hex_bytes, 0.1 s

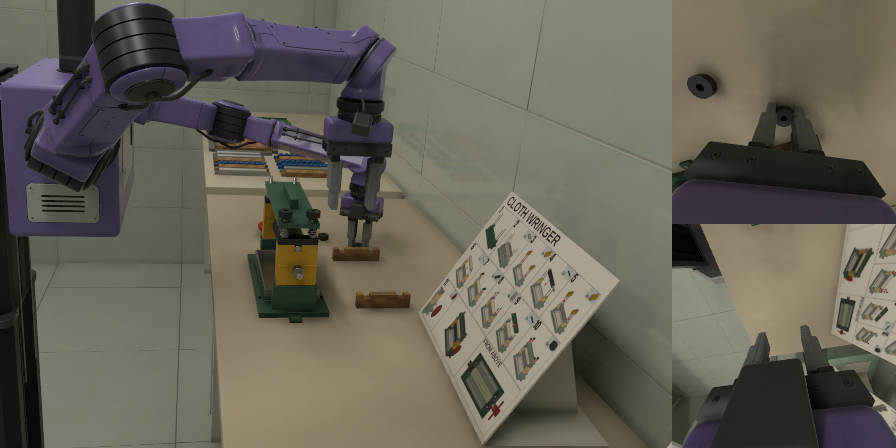R 49 303 1014, 0 100 0, 98 0 19, 46. L 103 590 1603, 0 100 0, 95 0 -33, 24. Base. Camera 605, 3 32 95, 100 -8 0

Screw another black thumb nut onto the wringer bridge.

8008008008008008008238058007DA800800800FFF800800800
